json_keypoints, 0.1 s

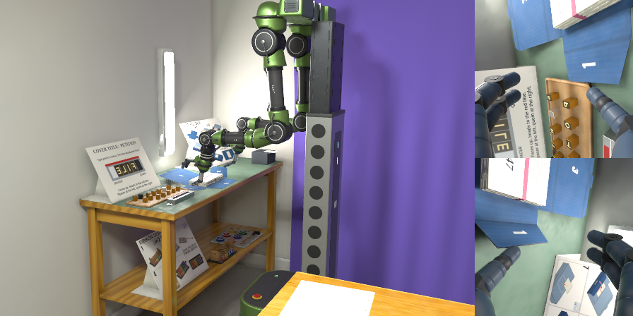R 511 -189 98, 73 31 -61, 57 24 79, 80, tips 0 -50 145, 12 48 147, -12 48 147. L 495 179 82, 75 -24 -61, -59 19 -79, 79, tips 0 49 146, 12 -48 147, -12 -48 147. Base. Camera -692 2249 618, 40 -90 -19, -91 -41 1
{"right": {"points": [423.9, -225.5, 171.3, 482.8, -200.4, 58.1, 539.5, -176.7, 137.1], "thumb": [0.0, -49.5, 145.0], "index": [11.5, 47.6, 146.9], "middle": [-11.5, 47.6, 146.8]}, "left": {"points": [404.6, 208.3, 155.8, 465.5, 188.4, 42.8, 523.8, 170.0, 121.2], "thumb": [0.0, 48.8, 145.7], "index": [11.5, -47.7, 146.8], "middle": [-11.5, -47.7, 146.8]}, "base": [0.0, 0.0, 0.000]}

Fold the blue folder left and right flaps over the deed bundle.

{"right": {"points": [424.1, -225.4, 170.9, 482.6, -200.3, 57.3, 540.0, -176.6, 137.1], "thumb": [0.0, -50.5, 146.0], "index": [11.5, 48.3, 146.8]}, "left": {"points": [404.3, 210.6, 134.2, 465.0, 191.2, 20.8, 523.8, 172.7, 99.8], "thumb": [0.0, 48.8, 145.4], "index": [11.5, -48.0, 146.8], "middle": [-11.5, -48.0, 146.8]}, "base": [-0.1, 0.0, 0.000]}
